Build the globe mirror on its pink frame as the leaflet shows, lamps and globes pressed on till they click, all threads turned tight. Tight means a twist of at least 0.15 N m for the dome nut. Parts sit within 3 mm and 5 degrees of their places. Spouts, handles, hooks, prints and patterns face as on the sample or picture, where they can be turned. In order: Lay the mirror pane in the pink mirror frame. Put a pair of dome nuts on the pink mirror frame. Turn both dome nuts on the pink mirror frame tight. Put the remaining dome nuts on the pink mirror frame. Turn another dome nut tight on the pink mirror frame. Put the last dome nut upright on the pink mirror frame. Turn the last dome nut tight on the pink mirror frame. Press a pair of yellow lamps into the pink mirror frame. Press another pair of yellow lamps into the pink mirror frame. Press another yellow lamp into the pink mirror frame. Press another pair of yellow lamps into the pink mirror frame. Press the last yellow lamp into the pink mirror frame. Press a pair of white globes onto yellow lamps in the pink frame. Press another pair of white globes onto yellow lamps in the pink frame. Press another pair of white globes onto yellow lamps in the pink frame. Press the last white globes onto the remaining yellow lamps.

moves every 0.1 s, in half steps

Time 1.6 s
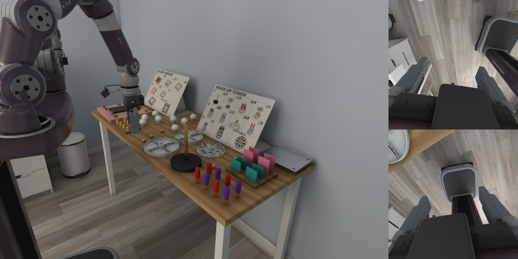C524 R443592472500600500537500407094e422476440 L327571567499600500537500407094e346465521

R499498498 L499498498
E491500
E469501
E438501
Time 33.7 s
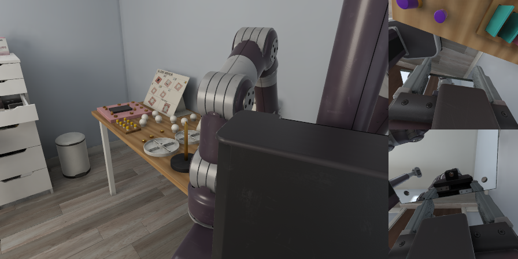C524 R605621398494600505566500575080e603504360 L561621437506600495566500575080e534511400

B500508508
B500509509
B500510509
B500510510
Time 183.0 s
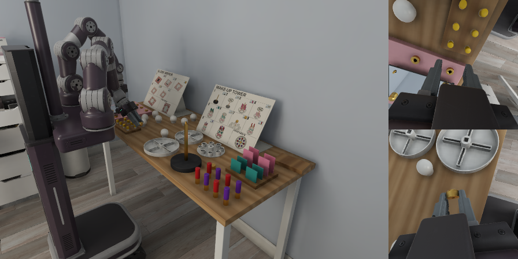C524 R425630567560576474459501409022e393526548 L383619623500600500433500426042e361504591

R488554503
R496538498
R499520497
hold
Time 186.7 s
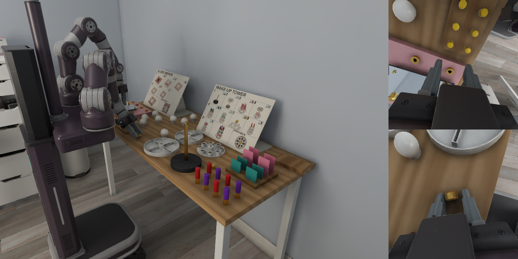C524 R423646568559576474459500409034e392539555 L383619623500600500433500426042e360504591

R501496498507500514500
R501496498512502527500
R501498498514502533500
R499502497515502535500
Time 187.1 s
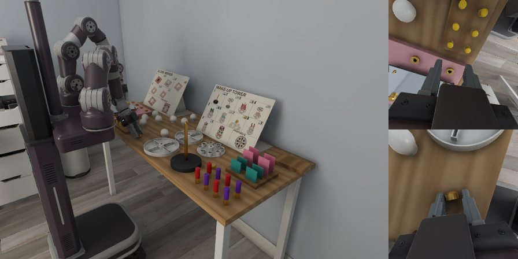C524 R424646568546586479459500409034e397533552 L383619622500600500433500426042e360504591

R500504496515500535500
R502502496515500534500
R502500496515500534500
R501496498515500535500
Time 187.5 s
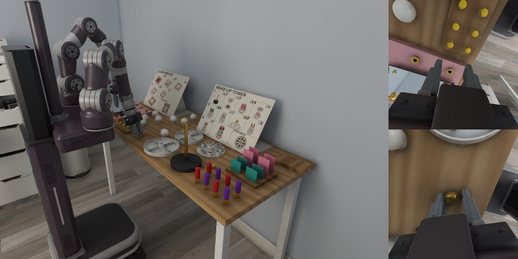C524 R424647568523597489459500409034e406527547 L383619622500600500433500426042e360504591

R499496497515500535500
R499498497515500534500
R502498496514500533500
R503498497513500530500
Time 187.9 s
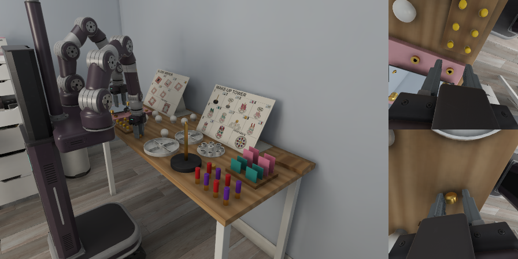C524 R424646567499600500458500409034e417523546 L383619623500600500433500426042e360504591

R501498498514500531500
R498498499517500534500
R497498501516498536500
R497498501517498534500
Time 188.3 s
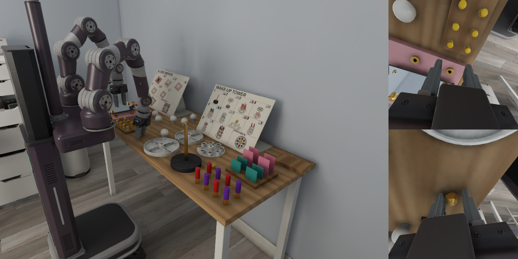C524 R424646567476597510458499409034e426526539 L383619622500600500433500426042e360504591

R497498501517500534500
R498496499517500534500
R498496499515500534500
R498496499515500534500
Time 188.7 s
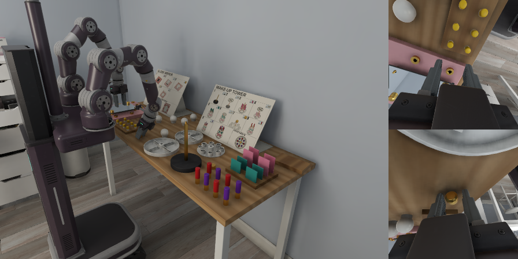C524 R424646568453586522458500409034e435532535 L383619622500600500433500426042e360504591

R499496497515500534500
R499494497515500534500
R499496497510500522500
R499498497505500509500
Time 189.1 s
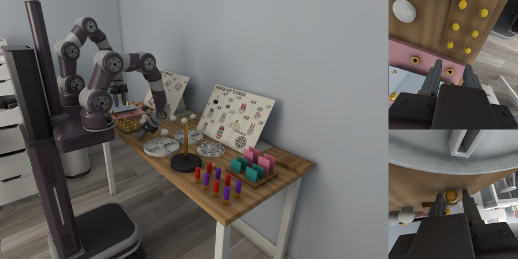C524 R424645568436571529458500409034e443539533 L383619622500600500433500426042e360504591

hold
hold
hold
hold
R500498500500498500500
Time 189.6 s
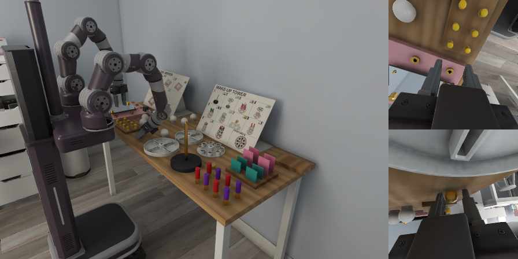C524 R424645567436571530458501409034e443540533 L383619622500600500433500426042e360504591

R498500504500494500500
R496502505498492499500
R497506503
R500508500
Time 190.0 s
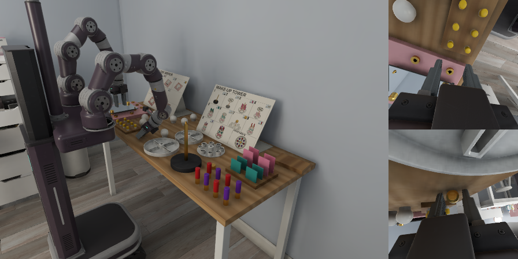C524 R424646568435571527462500408034e443541535 L383619622500600500433500426042e360504591

R501510498
R499498497
hold
hold
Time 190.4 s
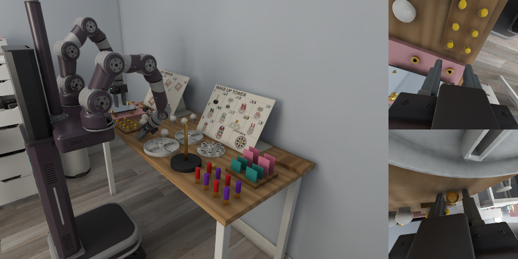C524 R424646568435571527462500408034e443541535 L383619622500600500433500426042e360504591

hold
R500498500500500500500
hold
R501498498500500500466
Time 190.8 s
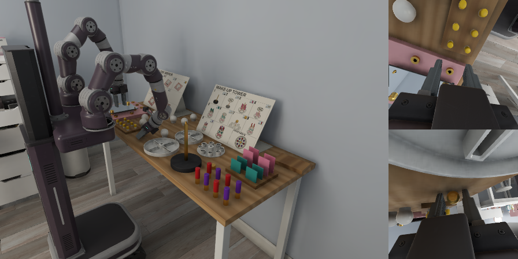C524 R424646568435571527462500408034e443541535 L383619622500600500433500426042e360504591

hold
hold
hold
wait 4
R498494499
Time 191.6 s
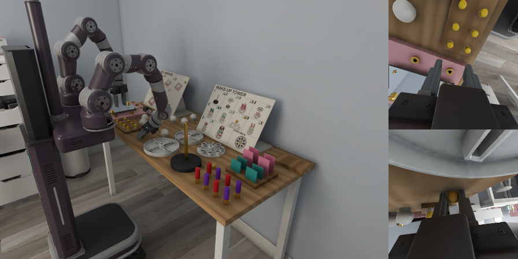C524 R424646568435571527462500408022e443541535 L383619622500600500433500426042e360504591

R498492499501500498500
R499492497495500487500
R499496497490500473500
R500496500487500465500
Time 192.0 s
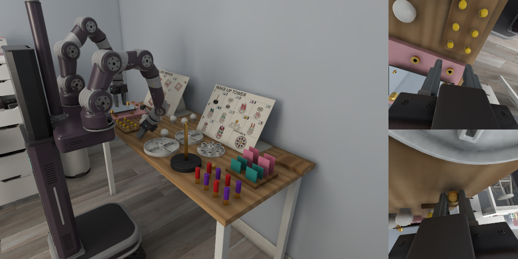C524 R424645568444580523462500408022e439536535 L383619622500600500433500426042e360504591

R500498500485500465500
R501498498485500465500
R499500497486500463500
R499500497484500462500
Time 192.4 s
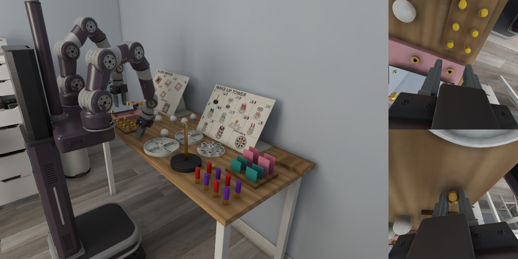C524 R424645568467594514462500408022e429528536 L383619622500600500433500426042e360504591

R499498497484500464500
R501498498485500465500
R502500496485500465500
R501498498485500465500
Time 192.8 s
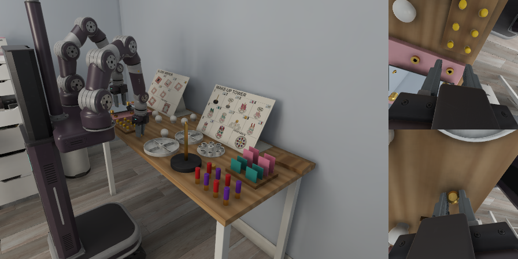C524 R425645568489599504462500408022e421523542 L383619622500600500433500426042e360504591

R499498497486500467500
R499500497486500467500
R501500498487502465500
R504498500487502461500
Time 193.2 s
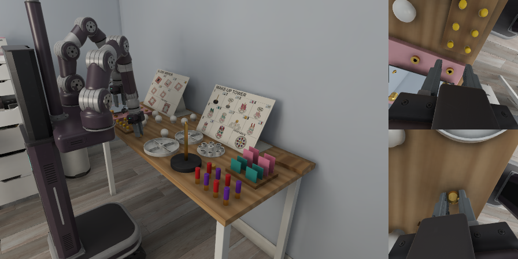C524 R424645568516598493462499408022e411523548 L383619622500600500433500426042e360504591

R503496499487500461500
R503496499486500463500
R503498499486500463500
R502498496486500463500
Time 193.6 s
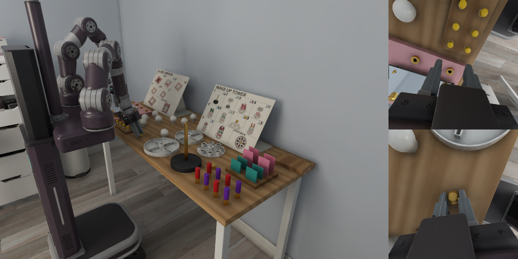C524 R425645568539591484462500408022e401529551 L383619622500600500433500426042e360504591

R499498497486500463500
R501500498487500465500
R501500498487500465500
R501500498491500476500
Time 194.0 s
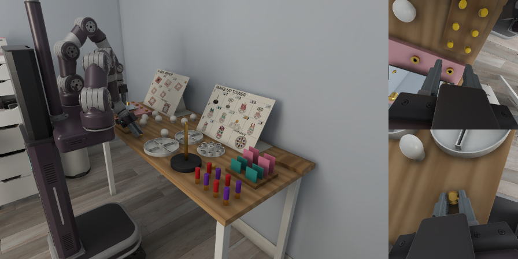C524 R425645568562574474462500408022e392538555 L383619623500600500433500426042e360504591

R499500497496500489500
hold
hold
hold
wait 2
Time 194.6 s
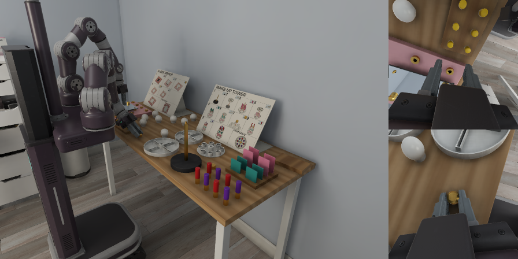C524 R425645568564572474462500408022e390540556 L383619623500600500433500426042e360504591

R501502498
R501504498
R501504498
R499504497
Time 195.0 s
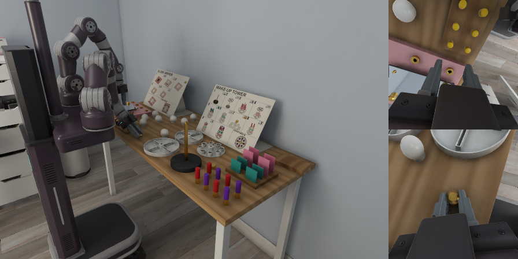C524 R425646568564572474462500408022e390540557 L383619623500600500433500426042e360504591

R499504497
R501498498
hold
hold
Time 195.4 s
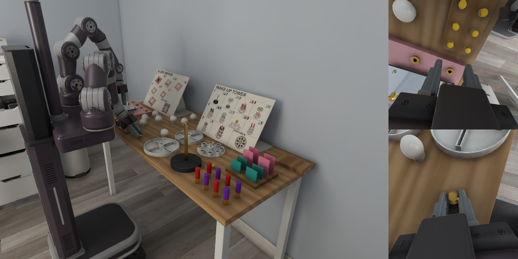C524 R425646568564572474462500408022e390541557 L383619623500600500433500426042e360504591

hold
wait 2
R499500497500500500514
hold
R499498497
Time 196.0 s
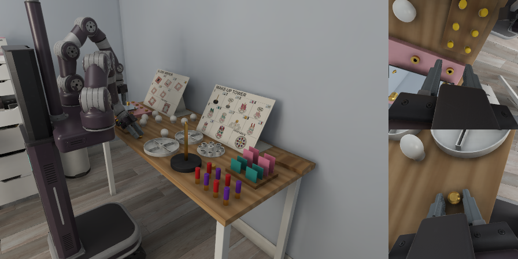C524 R425646568564572474462500408036e390541557 L383619623500600500433500426042e360504591

hold
hold
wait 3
R501498498502500501506
R501496498505500509500
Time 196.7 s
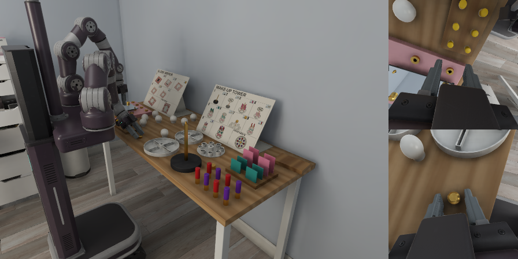C524 R425646568563573474462500408042e390540557 L383619623500600500433500426042e360504591

R499494497510500522500
R499494497513500530500
R499492497512502532500
R499492497512502532500
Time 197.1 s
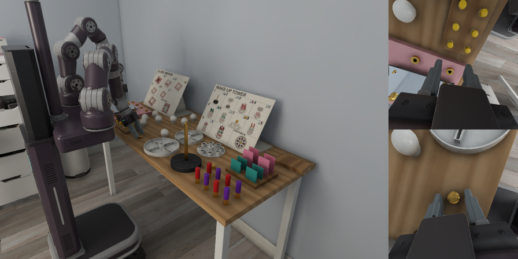C524 R425645568546586481461500408042e397532553 L383619622500600500433500426042e360504591

R499492497514500533500
R499492497513500535500
R499492497513500535500
R499492497512500532500
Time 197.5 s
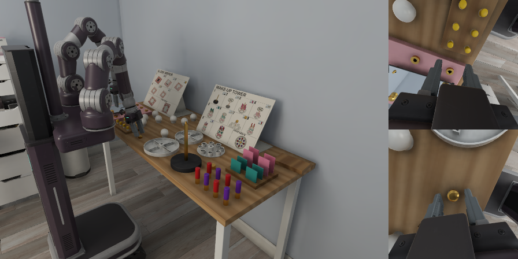C524 R424644568527596489461500408042e405524547 L383619622500600500433500426042e360504591

R499492497512500532500
R498492499514500533500
R498490499514500533500
R500492500510500522500
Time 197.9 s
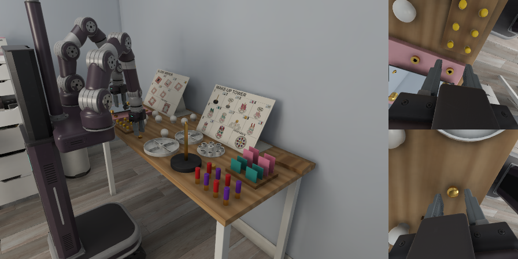C524 R424642568502600499461500408042e414519545 L383619622500600500433500426042e360504591

hold
hold
hold
hold
